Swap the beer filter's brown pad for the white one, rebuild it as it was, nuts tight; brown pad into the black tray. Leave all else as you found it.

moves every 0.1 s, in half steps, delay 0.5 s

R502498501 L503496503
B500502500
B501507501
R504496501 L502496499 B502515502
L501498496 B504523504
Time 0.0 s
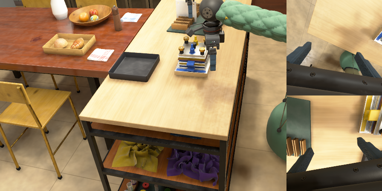C537 R542681672500600500490500401110e611642778 L545668522500600500510500600110e657636467

B505530505
B505536506
B506542506
B507547507
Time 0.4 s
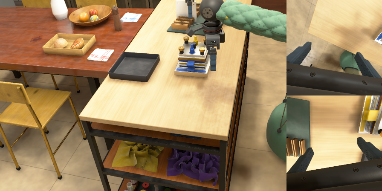C537 R542681669500600500490500400110e609642774 L545668519500600500510500600110e657636463

B507550508
B507554509
B508556509
B508557509
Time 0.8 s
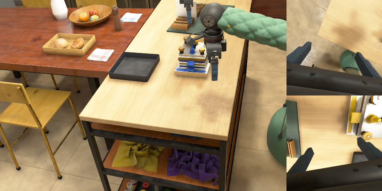C537 R538681651500600500492500400110e604642757 L543668501500600500508500600110e656637448

B508557509
B508555509
B508553509
B507550508
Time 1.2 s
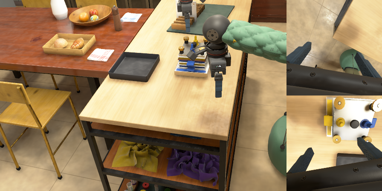C537 R533681628500600500494500400110e598642739 L542668478500600500506500600110e656637430

B507548507
B506541506
B505537506
B504530505
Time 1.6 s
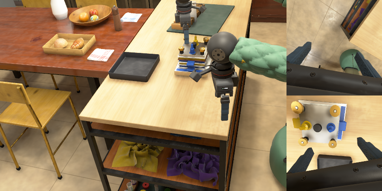C537 R527681596500600500497500400110e588642707 L541668446500600500503500600110e656636399

B504523504
B502515503
R500498504 B501508501
hold
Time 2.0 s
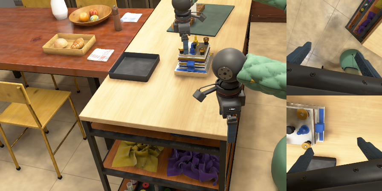C537 R524681574500600500499500400110e583642686 L540668425500600500501500600110e656636380

hold
hold
hold
L503498499
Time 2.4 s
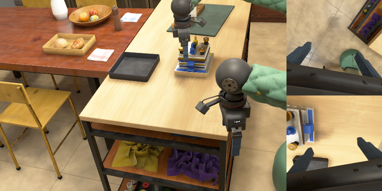C537 R523681566500600500500500400110e581642679 L540668417500600500500500600110e657636373

E489500
E463502
E429503
E397505
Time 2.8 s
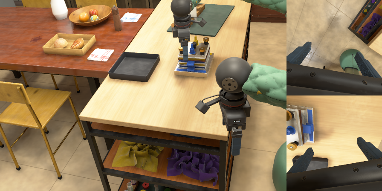C537 R523681566500600500500500400110e580642677 L540668417500600500500500600110e657636372

E377505
E373505
E389505
E419503
